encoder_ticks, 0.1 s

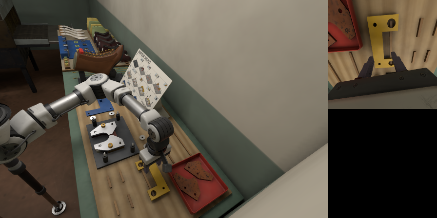R joints -32 100 82 104 78 95 3, 696 -172 73, -1 0 -100, -97 -25 1, 50. Torso joints 571. Base. Camera 533 -443 649, 39 65 -65, 91 -40 15
1682,3183,2984,3227,2937,3133,2082,50,571,0,0,2048

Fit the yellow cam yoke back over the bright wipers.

1717,3165,3005,3194,2969,3120,2177,50,571,0,0,2048
